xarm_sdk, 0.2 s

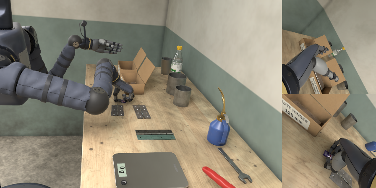R 535 87 -4, 0 0 -100, 99 14 0, 9, tips 17 29 106, 18 61 108, 6 43 74, -10 40 66, -21 39 59. L 513 353 207, 90 -43 -5, -42 -89 18, 96, tips 15 12 123, 21 -106 124, 4 -106 125, -13 -107 122, -28 -104 102. Camera 364 -1060 572, 20 89 -41, 98 -17 10
right.set_servo_cartesian([535.5, 87.0, -4.1, 179.9, 0.0, 97.9])
right.set_gripper_position(77)
right.move_thumb(17.1, 28.7, 106.0)
right.move_index(17.9, 61.4, 107.7)
right.move_middle(6.2, 43.5, 73.8)
right.move_ring(-9.9, 40.2, 65.8)
right.move_little(-21.4, 39.1, 59.1)
left.set_servo_cartesian([513.4, 353.1, 206.5, 106.6, -79.2, 47.9])
left.set_gripper_position(850)
left.move_thumb(15.0, 12.0, 123.1)
left.move_index(21.1, -105.7, 124.2)
left.move_middle(3.9, -106.2, 125.3)
left.move_ring(-12.6, -106.9, 121.5)
left.move_little(-28.2, -104.4, 102.2)

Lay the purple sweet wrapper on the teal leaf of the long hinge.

right.set_servo_cartesian([535.6, 87.1, -3.3, 180.0, 0.1, 97.9])
right.set_gripper_position(33)
right.move_thumb(18.1, 32.7, 105.0)
right.move_index(18.9, 57.4, 105.7)
right.move_middle(6.2, 43.5, 71.3)
right.move_ring(-9.9, 40.2, 63.1)
right.move_little(-20.5, 39.1, 56.3)
left.set_servo_cartesian([513.6, 353.1, 206.4, 106.6, -79.2, 47.9])
